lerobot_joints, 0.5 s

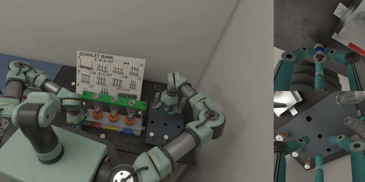R joints 102 42 -110 86 -108 94 -116, 556 -278 151, 0 1 -100, 64 -77 0, 44, tips 0 -30 146, 26 15 146, -26 15 146. L joints 83 39 -104 136 -138 97 49, 330 147 49, 0 0 -100, 94 -35 0, 19, tips 0 18 146, 15 -9 146, -15 -9 146. Torso joints 341. Base. Camera -136 -253 1008, 66 14 -74, 32 -94 10
{"right_j1.pos": 102.5, "right_j2.pos": 41.9, "right_j3.pos": -110.2, "right_j4.pos": 86.2, "right_j5.pos": -107.9, "right_j6.pos": 93.7, "right_j7.pos": -116.2, "right_grip.pos": 31, "right_thumb_x.pos": 0.0, "right_thumb_y.pos": -30.2, "right_thumb_z.pos": 146.2, "right_index_x.pos": 25.9, "right_index_y.pos": 14.5, "right_index_z.pos": 146.2, "right_middle_x.pos": -25.5, "right_middle_y.pos": 14.5, "right_middle_z.pos": 146.1, "left_j1.pos": 82.5, "left_j2.pos": 38.9, "left_j3.pos": -104.2, "left_j4.pos": 135.9, "left_j5.pos": -137.9, "left_j6.pos": 97.3, "left_j7.pos": 49.2, "left_grip.pos": 14, "left_thumb_x.pos": 0.0, "left_thumb_y.pos": 18.2, "left_thumb_z.pos": 146.1, "left_index_x.pos": 15.1, "left_index_y.pos": -8.5, "left_index_z.pos": 145.8, "left_middle_x.pos": -15.2, "left_middle_y.pos": -8.8, "left_middle_z.pos": 145.9, "t1.pos": 341.0, "forward.pos": 0.0, "left.pos": 0.0, "turn_left.pos": 0.0}

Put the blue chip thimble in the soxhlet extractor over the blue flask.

{"right_j1.pos": 102.5, "right_j2.pos": 42.0, "right_j3.pos": -110.2, "right_j4.pos": 86.3, "right_j5.pos": -107.9, "right_j6.pos": 93.7, "right_j7.pos": -116.2, "right_grip.pos": 31, "right_thumb_x.pos": 0.0, "right_thumb_y.pos": -30.3, "right_thumb_z.pos": 146.2, "right_index_x.pos": 25.2, "right_index_y.pos": 14.7, "right_index_z.pos": 146.1, "right_middle_x.pos": -25.7, "right_middle_y.pos": 14.5, "right_middle_z.pos": 146.1, "left_j1.pos": 92.8, "left_j2.pos": 38.2, "left_j3.pos": -96.6, "left_j4.pos": 138.4, "left_j5.pos": -124.5, "left_j6.pos": 102.3, "left_j7.pos": 43.6, "left_grip.pos": 3, "left_thumb_x.pos": 0.0, "left_thumb_y.pos": 10.8, "left_thumb_z.pos": 143.0, "left_index_x.pos": 6.1, "left_index_y.pos": -3.5, "left_index_z.pos": 141.0, "left_middle_x.pos": -5.1, "left_middle_y.pos": -3.5, "left_middle_z.pos": 140.6, "t1.pos": 341.0, "forward.pos": 0.0, "left.pos": 0.1, "turn_left.pos": 0.0}
